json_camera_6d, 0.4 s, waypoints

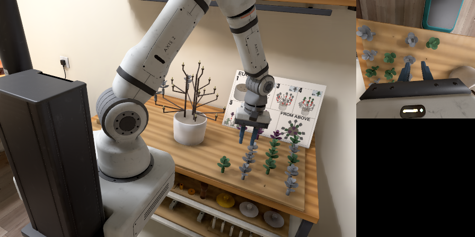R 252 82 871, -6 88 47, -97 -15 17, 29. Base. Camera 1466, 5 -88 -48
{"arm": {"position": [0.252, 0.082, 0.871], "rotation": [-0.221, 0.448, -0.866, -0.973, -0.154, 0.169], "gripper": 0.029}, "base": [0.000, 0.000, 0.000]}

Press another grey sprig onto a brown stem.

{"arm": {"position": [0.245, 0.141, 0.834], "rotation": [-0.191, 0.446, -0.874, -0.980, -0.142, 0.142], "gripper": 0.029}, "base": [0.000, 0.000, 0.000]}
